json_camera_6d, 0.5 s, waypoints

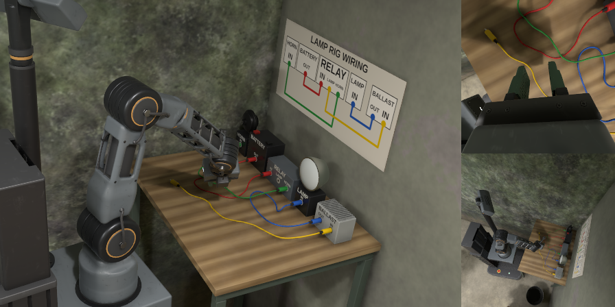R -35 70 1681, -11 37 92, 98 -9 15, 36. Base. Camera 951, 10 -88 -47
{"arm": {"position": [-0.035, 0.070, 1.681], "rotation": [-0.144, -0.923, 0.356, 0.984, -0.095, 0.151], "gripper": 0.036}, "base": [0.000, 0.000, 0.000]}

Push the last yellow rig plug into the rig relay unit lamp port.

{"arm": {"position": [-0.140, 0.052, 1.748], "rotation": [-0.280, -0.958, -0.054, 0.773, -0.259, 0.579], "gripper": 0.036}, "base": [0.000, 0.000, 0.000]}
